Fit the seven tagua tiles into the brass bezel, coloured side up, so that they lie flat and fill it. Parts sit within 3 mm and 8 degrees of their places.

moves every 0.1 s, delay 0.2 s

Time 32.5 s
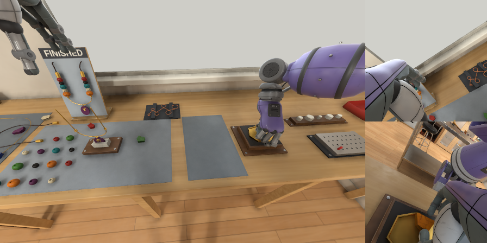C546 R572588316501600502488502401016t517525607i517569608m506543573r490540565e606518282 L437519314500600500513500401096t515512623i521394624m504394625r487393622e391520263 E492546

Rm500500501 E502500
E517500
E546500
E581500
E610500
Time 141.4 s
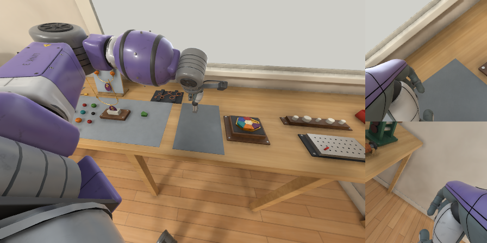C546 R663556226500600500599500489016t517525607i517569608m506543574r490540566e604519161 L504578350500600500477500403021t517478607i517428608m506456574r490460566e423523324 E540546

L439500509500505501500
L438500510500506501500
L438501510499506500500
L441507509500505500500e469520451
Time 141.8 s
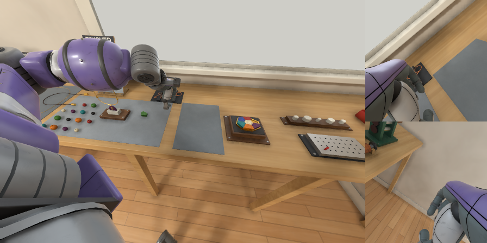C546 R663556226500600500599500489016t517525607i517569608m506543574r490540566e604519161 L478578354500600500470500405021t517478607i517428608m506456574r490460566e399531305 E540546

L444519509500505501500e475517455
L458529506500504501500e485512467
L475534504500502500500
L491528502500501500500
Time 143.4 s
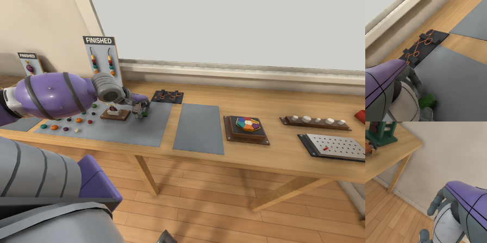C546 R663556226500600500599500489016t517525607i517569608m506543574r490540566e604519161 L455597357500600500462500407017t517475606i517431607m506456574r490460566e388539286 E540546

Lt501496500i501504500
Lt501496500i501505500
Lt501497500i501505500
Lt500498500i500505500
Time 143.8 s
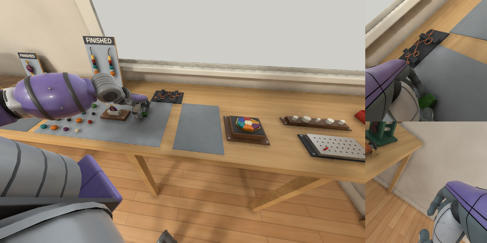C546 R663556226500600500599500489016t517525607i517569608m506543574r490540566e604519161 L454597357500600500462500407014t517473606i518433608m506456574r490460566e388539286 E540546

Lt500498500i500505500
Lt500501499i500501499
Lt500498498i501503498m500500498r500500498
Lt500495497i501505497m500500497r500500497
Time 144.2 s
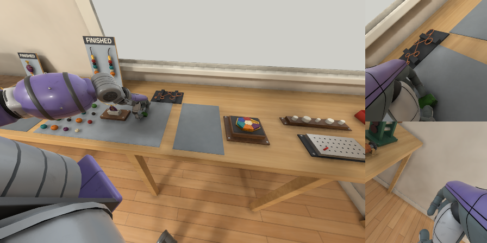C546 R663556226500600500599500489016t517525607i517569608m506543574r490540566e604519161 L454597357500600500462500407011t517472607i518437608m506456574r490460566e388539286 E540546

Lt500495498m500500497r500500497
Lt500494498i501507497m500500497r500500497
Lm500500497r500500497
Lm500500497r500500497
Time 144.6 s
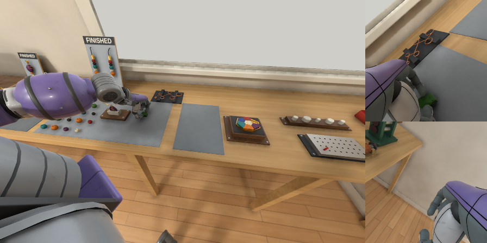C546 R663556226500600500599500489016t517525607i517569608m506543574r490540566e604519161 L454597357500600500462500407010t518471607i518436608m506456570r490460562e388539286 E540546

Lm500500497r500499497
hold
L500500500m500500497r500499497
L500496500
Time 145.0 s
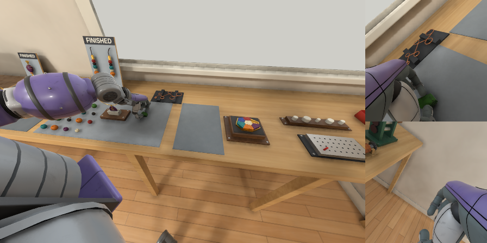C546 R663556226500600500599500489016t517525607i517569608m506543574r490540566e604519161 L454597357500600500462500407010t518471607i518436608m506456567r490459559e388539286 E540546

L502488500
L509470499m500499498r500499499e501502503
L520455497e504500511
L537459494500501500500e513493527
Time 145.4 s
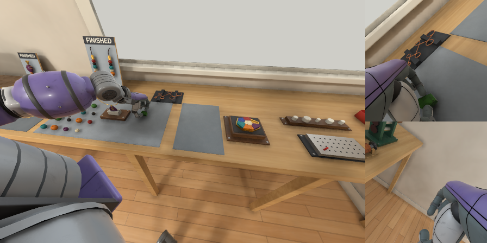C546 R663556226500600500599500489016t517525607i517569608m506543574r490540566e604519161 L455593357500600500462500407010t518471607i518437608m506456564r490458556e388539287 E540546

L553472491500502500500e519485539
L562487490500502500500e529482547
L565497489
L564500489500501500500
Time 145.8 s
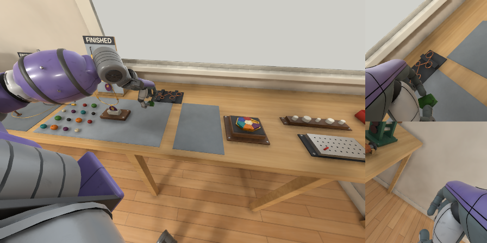C546 R663556226500600500599500489016t517525607i517569608m506543574r490540566e604519161 L472578354500600500461500408011t518471607i518437608m506455563r490457556e396533302 E540546

L567500488500502500500
L566500489500502499500
Re500500500 L566500489500502499500e562480536
L566500489500502500500
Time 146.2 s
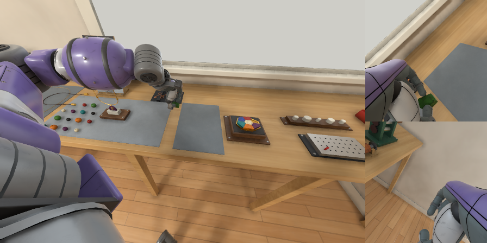C546 R663556226500600500599500489016t517525607i517569608m506543574r490540566e604519161 L503578349500600500459500409011t518471607i518437608m506455563r490457556e417525321 E540546

L564499489500502500500
L566501488
L566500489501502499500e566493510
L565500489501502499500e566494504
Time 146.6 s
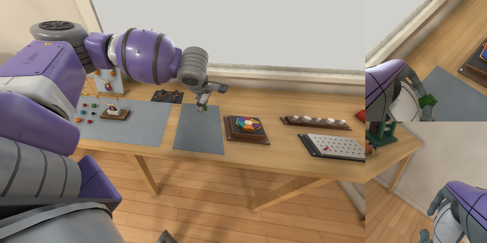C546 R663556226500600500599500489016t517525607i517569608m506543574r490540566e604519161 L531578344499600500456499410011t518471607i518437608m506455563r490457556e446519332 E540546

L565500488500502499500e565496498
L566502488500502500500e565499492
L562505489e561503488
L548513492501502499500
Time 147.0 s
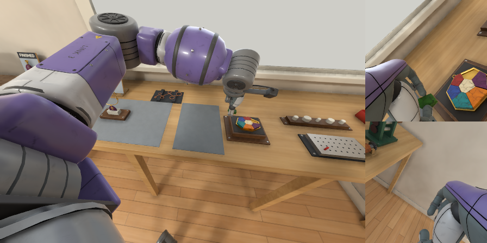C546 R663556226500600500599500489016t517525607i517569608m506543574r490540566e604519161 L555578340499600500454499411011t518471607i518437608m506455563r490457556e474517331 E540546

L531519495
L514514499
hold
hold
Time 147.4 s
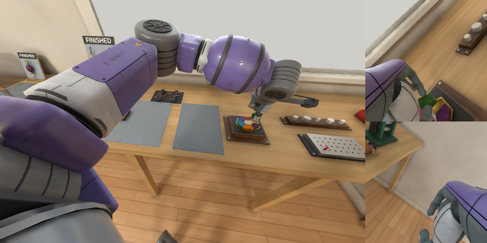C546 R663556226500600500599500489016t517525607i517569608m506543574r490540566e604519161 L574584336499600500453500412011t518471607i518437608m506455563r490457556e488522327 E540546

L499500500
L500501500499500500500
L500502501497500500500
L499503501495500500500
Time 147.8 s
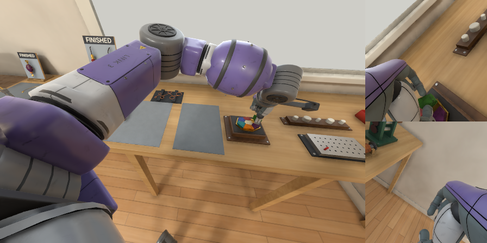C546 R663556226500600500599500489016t517525607i517569608m506543574r490540566e604519161 L574584336500600500453500412011t518471607i518437608m506455563r490457556e488522328 E540546

L499504501
L500504500
L500504500
L500504500
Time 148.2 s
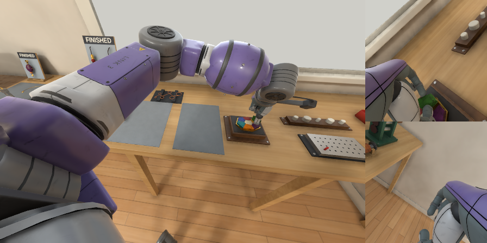C546 R663556226500600500599500489016t517525607i517569608m506543574r490540566e604519161 L574586337500600495453496412011t518471607i518437608m506455563r490457556e488523328 E540546

L498503499
L496501498
L497501499
L499501500
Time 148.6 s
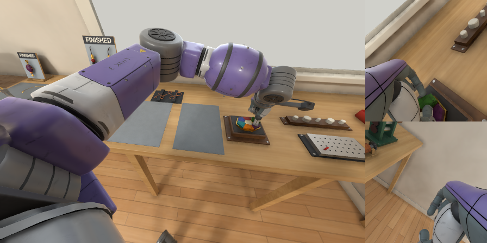C546 R663556226500600500599500489016t517525607i517569608m506543574r490540566e604519161 L573587336500600496453496412011t518471607i518437608m506455563r490457556e487524328 E540546

L500502500
Lt500496497i501506498
Lt500498499i500502499
Lt500501500i500499500
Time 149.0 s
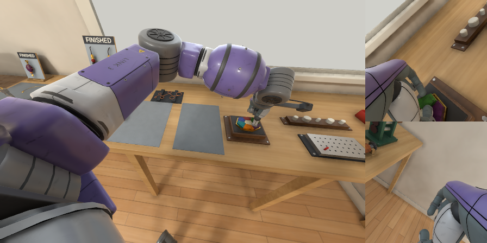C546 R663556226500600500599500489016t517525607i517569608m506543574r490540566e604519161 L573588336500600496453496412011t518471607i518436608m506455563r490457556e487524328 E540546

Lt500502500
Lt500503500i500498500
Lt499504500i499495500m500501504r500501503
Lm500500506r500502506
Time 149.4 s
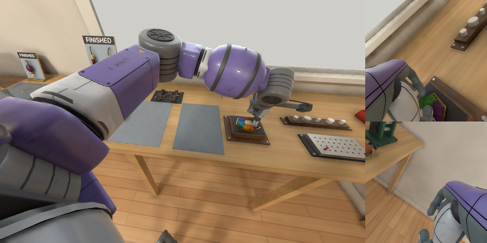C546 R663556226500600500599500489016t517525607i517569608m506543574r490540566e604519161 L573587336500600496453496412012t518472607i518436608m506455563r490457556e487524328 E540546

Lm500500506r500502507
Lm500500506r500501506
Lm500501505r500500504
hold
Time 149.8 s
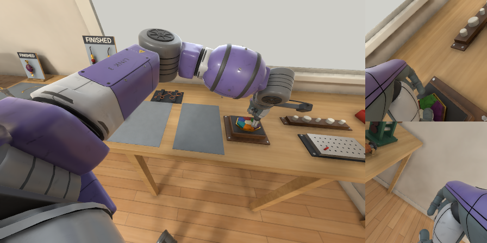C546 R663556226500600500599500489016t517525607i517569608m506543574r490540566e604519161 L573587336500600496453496412018t517476607i517431608m506456569r490460562e487524328 E540546

Lm500500502
Lr500500501
L500499500
L500494500502500500500
L500485499504500500500t500502500i500497500
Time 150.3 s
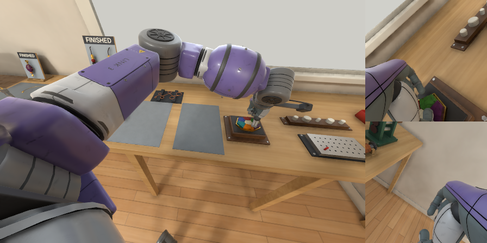C546 R663556226500600500599500489016t517525607i517569608m506543574r490540566e604519161 L573587336500600496453496412018t517476607i517431608m506456574r490460566e487524328 E540546

L499467498t499508500i499492499e497481499
L497449498502501500500t498513506i498487506e494471499
L492439496t498513510i498488510e488467498
L488440494500502500500e486470498
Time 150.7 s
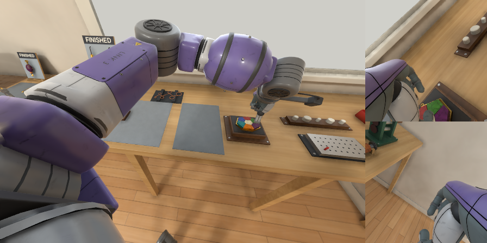C546 R663556226500600500599500489016t517525607i517569608m506543574r490540566e604519161 L572574336500600500452500412029t516484609i516423610m506456574r490460566e486517328 E540546

L482442490499503501500e481472498
L476446487500503500500t499500501i500499501e476475499
L470464484500504500500t501500500e471482501
L468482483500505501500t501500500
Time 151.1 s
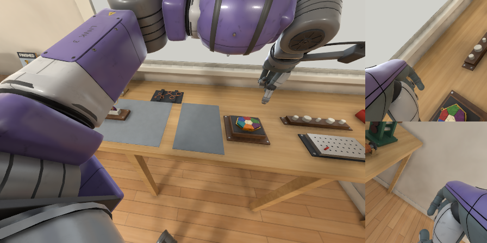C546 R663556226500600500599500489016t517525607i517569608m506543574r490540566e604519161 L565549332500600500449500414041t514492617i515415618m506456574r490460566e477504327 E540546

L479495490
L493500496
L501501500499500500500
hold
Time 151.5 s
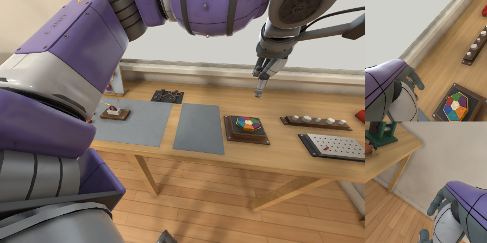C546 R663556226500600500599500489016t517525607i517569608m506543574r490540566e604519161 L556545327500600500445500416041t515492617i515415618m506456574r490460566e470502328 E540546

hold
hold
hold
hold
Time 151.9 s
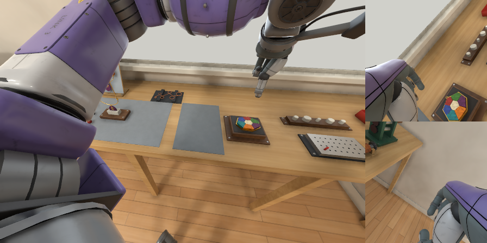C546 R663556226500600500599500489016t517525607i517569608m506543574r490540566e604519161 L556545327500600500445500416041t515492617i515415618m506456574r490460566e470502328 E540546

hold
hold
hold
hold
